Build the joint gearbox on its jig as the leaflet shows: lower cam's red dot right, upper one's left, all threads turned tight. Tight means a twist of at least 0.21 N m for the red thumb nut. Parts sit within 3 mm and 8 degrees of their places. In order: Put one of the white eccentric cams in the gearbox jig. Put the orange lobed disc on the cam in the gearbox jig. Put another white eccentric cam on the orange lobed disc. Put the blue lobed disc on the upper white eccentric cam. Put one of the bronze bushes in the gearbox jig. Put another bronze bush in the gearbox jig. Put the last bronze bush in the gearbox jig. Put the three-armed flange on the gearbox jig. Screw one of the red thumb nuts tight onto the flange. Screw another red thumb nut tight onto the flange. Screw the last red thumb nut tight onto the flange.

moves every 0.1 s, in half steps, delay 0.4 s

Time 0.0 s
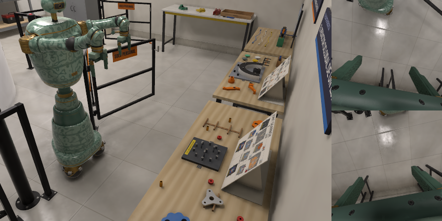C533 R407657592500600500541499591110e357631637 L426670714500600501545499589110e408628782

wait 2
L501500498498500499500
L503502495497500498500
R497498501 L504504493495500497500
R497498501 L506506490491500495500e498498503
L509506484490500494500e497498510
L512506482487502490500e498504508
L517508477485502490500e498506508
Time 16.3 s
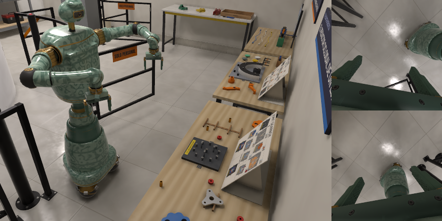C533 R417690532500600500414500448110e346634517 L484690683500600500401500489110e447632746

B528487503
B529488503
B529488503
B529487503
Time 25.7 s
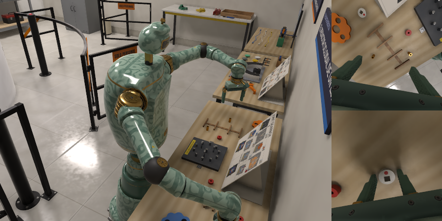C533 R562742392500600500421500439046e497657401 L605690576500600500403500478110e562632634

R499500502500500500490
R499500502500500500490
R500500500500500500490
hold
hold
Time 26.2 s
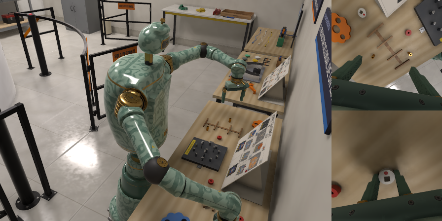C533 R562742392500600500421500439034e496657401 L605690576500600500403500478110e562632634

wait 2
R497486501
R499470502
R499444502
R498424508500502500500
R499416538502510501500
R500426573502518501500
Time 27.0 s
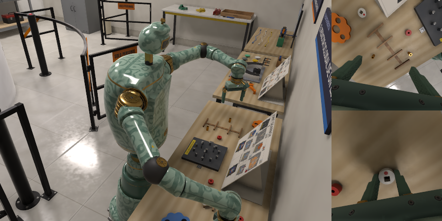C533 R562739392500600500421500439034e496655400 L605691576500600500403500478110e562632634

R500456603500524500500
R499486618502528501500e519494506
R499498625502528501500
R500502628502530501500
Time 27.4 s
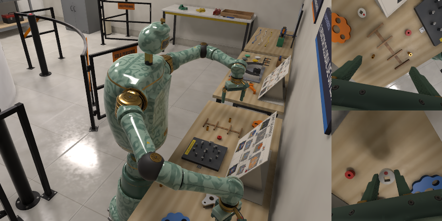C533 R562722400501600500417500445034e492648398 L605690576500600500403500478110e562632634

R500502628502530501500
R498502627502528501500
R499502625503528499500
R499502625503530499500
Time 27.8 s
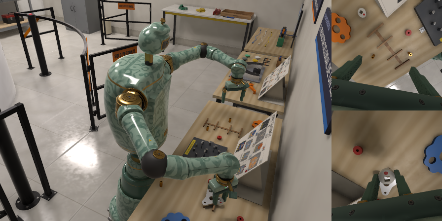C533 R562721427500600499406500465034e497648400 L605690576500600500403500478110e562632634

R499502625502530501500
R499500625500530500500
R499502625500530500500
R499502625503528499500
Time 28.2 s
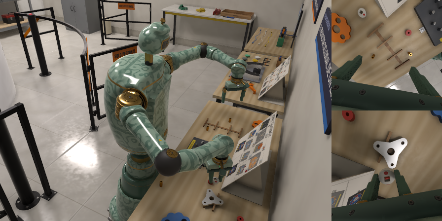C533 R563721455500600500401500486034e509653407 L605690576500600500403500478110e562632634

R499500625503528499500
R499500621500530500500
R499502618500528500500
R499500609501526498500
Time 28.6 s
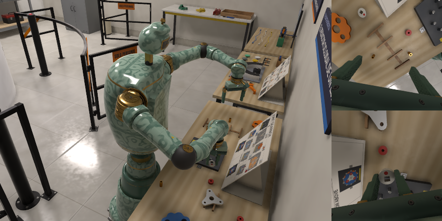C533 R563722483500600500400500509034e523658422 L605691576500600500403500478110e562632634

R498500581501520498500
R497500551503512499500
R499500522
R500500504
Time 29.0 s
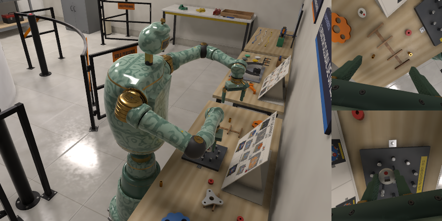C533 R563722509500600499405500531034e534663443 L605691576500600500403500478110e562632634

R500498500500500500500
hold
R498502499
R498516495500498500500
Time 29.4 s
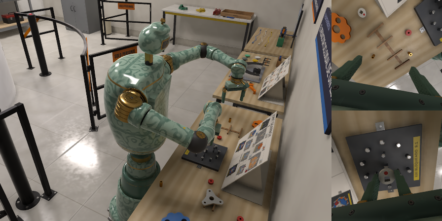C533 R563722516500600500407500536034e535664448 L605690576500600500403500478110e562632634

R498530492
R498540495498498499500
R499542497
R498538499
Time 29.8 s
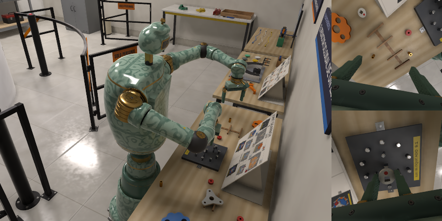C533 R563724515500600500406500535034e535665448 L605691576500600500403500478110e562632634

R498532499
R498530499
R500526500
R500516500
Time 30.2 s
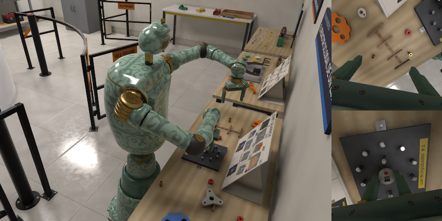C533 R563732515500600499406500535034e533670449 L605691576500600500403500478110e562632634

hold
hold
R498500499500500500510
R498500499500500500507
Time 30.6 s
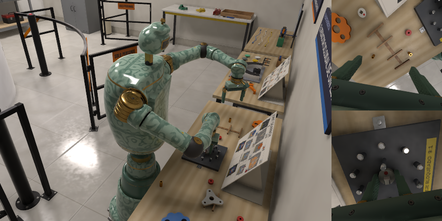C533 R563738514500600499406500535034e532673450 L605690576500600500403500478110e562632634

hold
hold
R499490502
R499476502
R500452500
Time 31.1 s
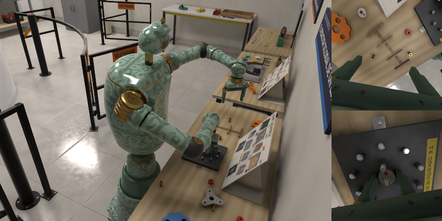C533 R563738514500600499406500535041e532673450 L605691576500600500403500478110e562632634

R500422500
R498402487
R492396466
R487400440
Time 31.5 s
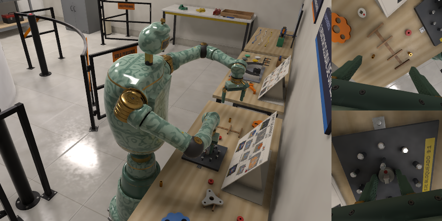C533 R563734515500600499406500535041e533670449 L605691576500600500403500478110e562632634

R481412419
R479422406
R481424402
R480422404
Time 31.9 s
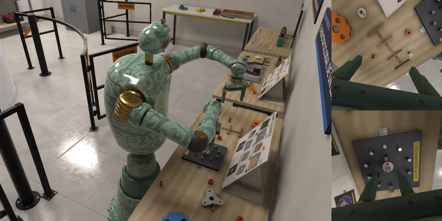C533 R562713509501600500406501534041e535657440 L605691576500600500403500478110e562632634

R478422403
R479424402
R479424402
R478424403
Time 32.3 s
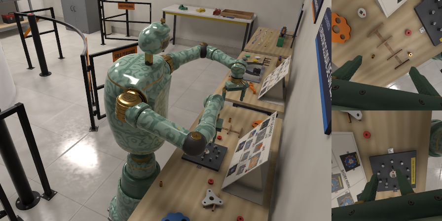C533 R558695489501600500406501535041e525645421 L605691576500600500403500478110e562632634

R478422403
R480424404
R480428409
R483440424
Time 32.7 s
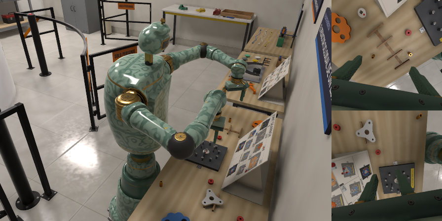C533 R553679468501600500406501534041e510634407 L605691576500600500403500478110e562632634

R488458448
R494478469
R498490487
hold
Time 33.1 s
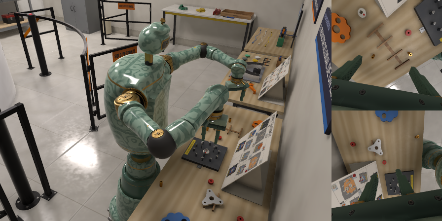C533 R548663448501600500406501534041e495626400 L605690576500600500403500478110e562632634

R500500500
hold
hold
hold
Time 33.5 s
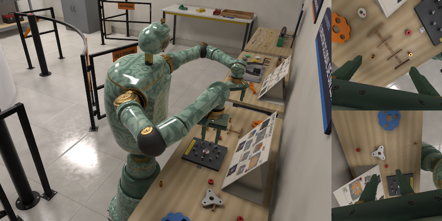C533 R547658442500600500406500534041e493624399 L605691576500600500403500478110e562632634

R500500500
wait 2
R498500499
B499505494
B498514484
B497523473
B496531463
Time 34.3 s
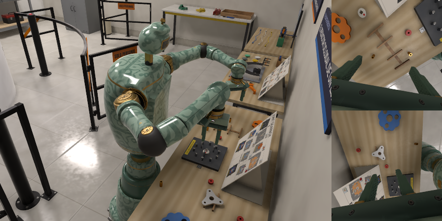C533 R547659442500600500406500535041e493624399 L605690576500600500403500478110e562632634

B496538455
B495543449
B495546445
B495547444
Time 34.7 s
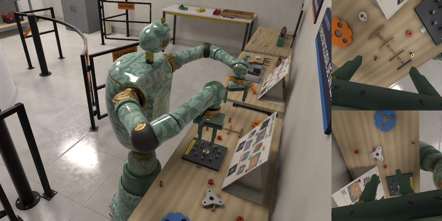C533 R542659446500600500409500542041e484624407 L610690575500600500401500485110e571632636

B495545446
B495542451
B496537457
B497529465
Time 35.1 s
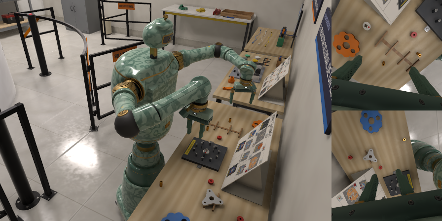C533 R531658455500600499417500556041e468624426 L620690571500600500400500502110e591632638

B497521475
B498512487
hold
hold
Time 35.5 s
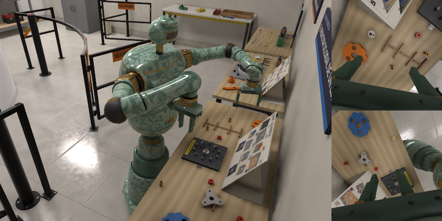C533 R524658464500600499426500567041e457624443 L627691567500600499401500515110e608632636

hold
hold
hold
L509510509500500500460
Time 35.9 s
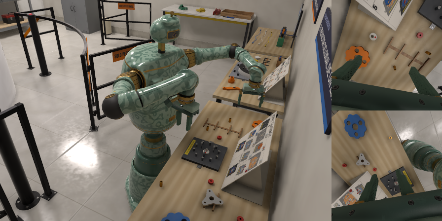C533 R523659465500600499427500568041e455624447 L628690566500600500402500518110e611632636

L520522518500500500460
L538540535500500500469
L553556548
L562566557500498500500
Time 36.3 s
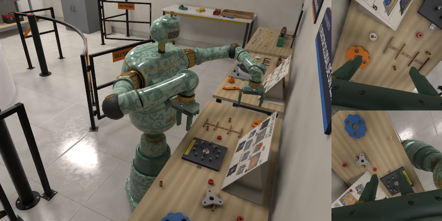C533 R523659465500600499427500568041e456624447 L629691567500600500402500518093e611632637

L566570559
L566572559
L564576558
L550582546
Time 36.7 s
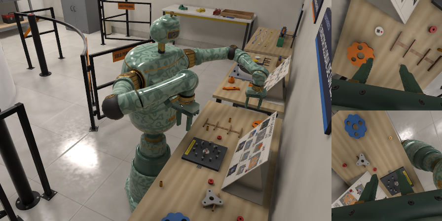C533 R523659465500600499427500568041e456624447 L640703576499600500401499517062e610637641

L534584530
L519568515499498497500
L507544504
L500520500
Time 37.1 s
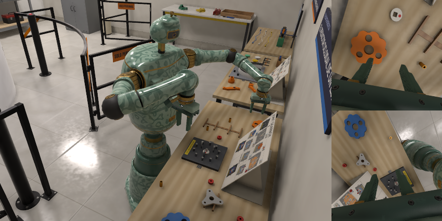C533 R523658465500600499427500568041e456624447 L653720588499600500401499517062e610644641

L497504501500500500500
hold
hold
L501512494500502500500
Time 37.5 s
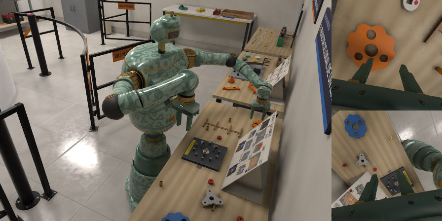C533 R523659465500600500427500568041e456624447 L656731590500600500401500516062e610649639

L504524489
L505536487501504498500
L502542488501504498500
L500534491
L502522497
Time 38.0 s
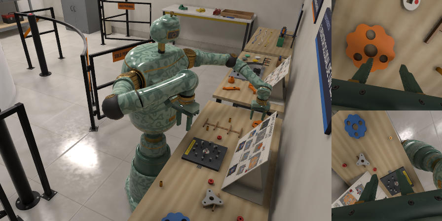C533 R523658465500600499427500568041e456624447 L656733589499600500401499517062e610650636

L500510500
hold
hold
hold
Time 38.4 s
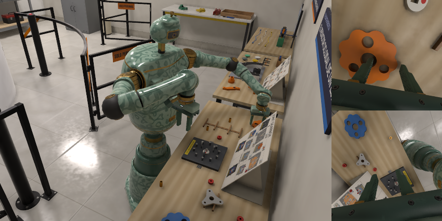C533 R523659465500600500427500568041e456624447 L657741587500600500402500519062e611654632

L500498500500500500460
L500498500500500500460
L500500500500500500460
L500498500500500500490
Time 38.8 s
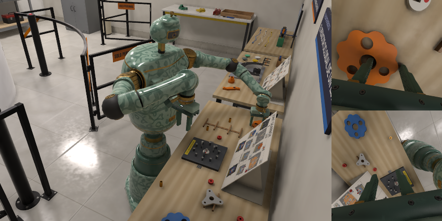C533 R523659465500600499427500568041e456624447 L657742587500600500402500519062e611654632

L500498500500500500490
L500500500500500500490
hold
hold
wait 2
